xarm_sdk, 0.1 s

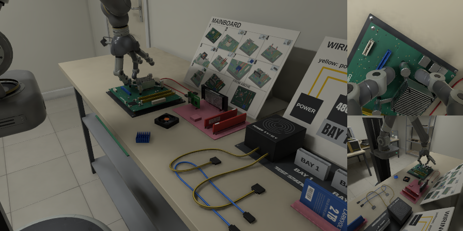R 505 217 64, 11 6 -99, 85 52 12, 31, tips 0 -28 176, 30 124 157, 0 26 178, -30 124 157. Camera 142 -760 434, 44 76 -47, 86 -51 -2
arm.set_servo_cartesian([504.5, 216.9, 63.9, 172.8, 0.2, 121.5])
arm.set_gripper_position(172)
arm.move_thumb(0.0, -28.2, 175.9)
arm.move_index(30.3, 124.2, 157.1)
arm.move_middle(0.0, 25.9, 178.4)
arm.move_ring(-30.3, 123.9, 157.3)

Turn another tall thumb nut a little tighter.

arm.set_servo_cartesian([508.6, 215.5, 92.2, 173.1, -0.1, 123.2])
arm.set_gripper_position(158)
arm.move_thumb(0.0, -27.4, 175.9)
arm.move_index(30.3, 124.4, 156.8)
arm.move_middle(0.0, 25.1, 178.3)
arm.move_ring(-30.3, 124.4, 156.8)
